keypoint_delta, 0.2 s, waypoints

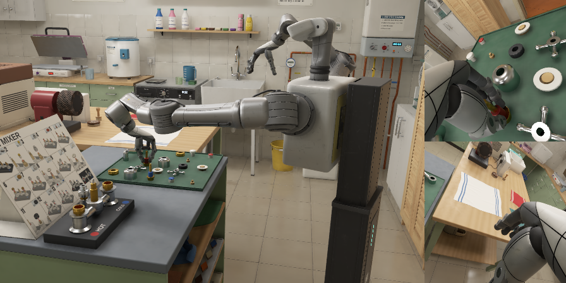R 232 227 1920, 0 100 0, -86 0 52, 104, tips 9 -10 133, 25 112 135, 7 113 135, -11 113 131. L -270 565 1640, 0 100 0, -88 1 -48, 10, tips 17 -39 134, 26 -65 135, 7 -64 135, -11 -43 68. Base. Camera 1464, 0 28 96, 100 -2 0

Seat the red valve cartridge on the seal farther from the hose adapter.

R500500500500500500500500500 L500490500508499505490499496t501489497i499507498m500505498r500500498 B500500500
